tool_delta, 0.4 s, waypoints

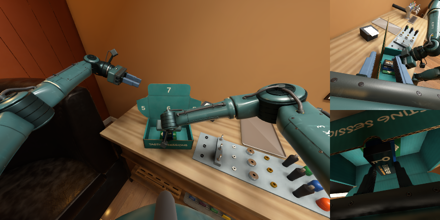R 19 434 422, 1 80 60, -100 -1 4, 41. L -134 211 512, 91 41 -2, -2 1 -100, 40. Base. Camera 513, 0 59 81, 100 0 0

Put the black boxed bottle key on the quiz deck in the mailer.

R511500514500500500519 L500499500 B500500500
